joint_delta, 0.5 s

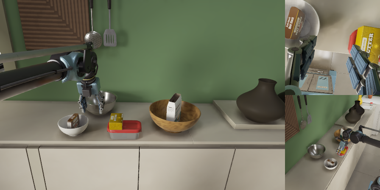R joints 15 -17 94 4 71 -11, 728 -104 178, 32 -1 -95, -8 -100 -1, 68. Camera -113 -283 591, 92 -6 -38, -5 -100 4

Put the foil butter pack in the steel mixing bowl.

R642531511552525313500
